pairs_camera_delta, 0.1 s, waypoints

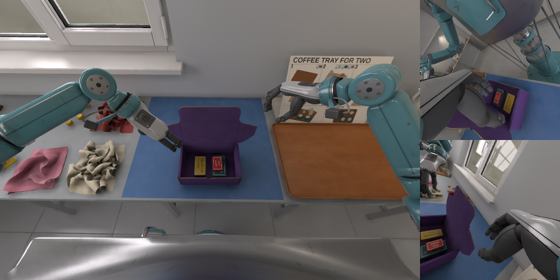R 192 -80 505, -29 53 80, -55 -78 31, 32, tips 15 23 124, 21 70 126, 4 70 125. L -139 8 517, 11 40 91, -88 -39 28, 57, tips 15 -11 124, 22 -82 125, 4 -82 125. Base. Head 0 56. Camera 1427, 0 -56 -83

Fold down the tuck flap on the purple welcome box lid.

R: position x=-34 y=-12 z=+4 rotation rx=+2.5 ry=+11.9 rz=+19.9 grip=-1 thumb thumb_x=+0 thumb_y=+0 thumb_z=+0 index index_x=+0 index_y=+0 index_z=+0 middle middle_x=+0 middle_y=+1 middle_z=+0 | L: position x=-19 y=-62 z=+7 rotation rx=+7.2 ry=+15.5 rz=+11.5 grip=+1 thumb thumb_x=+0 thumb_y=+0 thumb_z=+0 index index_x=+0 index_y=+0 index_z=+0 middle middle_x=+0 middle_y=+0 middle_z=+0 | base forward=+0 left=+0 turn_left=+0.0 | head pan=+0.4 tilt=-0.1
